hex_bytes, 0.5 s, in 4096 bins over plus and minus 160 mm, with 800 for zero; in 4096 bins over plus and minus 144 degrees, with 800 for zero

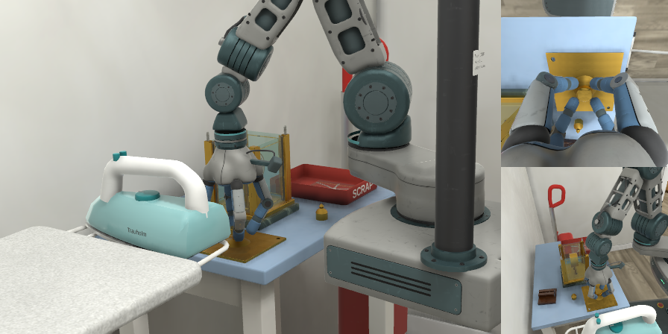R -51 524 1487, 1 100 0, -99 1 -17, 37, tips 0 -28 157, 27 0 158, 0 29 157, -28 0 157. Base. Camera 560, -1 26 96, 100 4 0

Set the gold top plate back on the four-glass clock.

8017FF80E800800800DB880084A7FA7AE8007EE80079E7F586C8007F6800800800
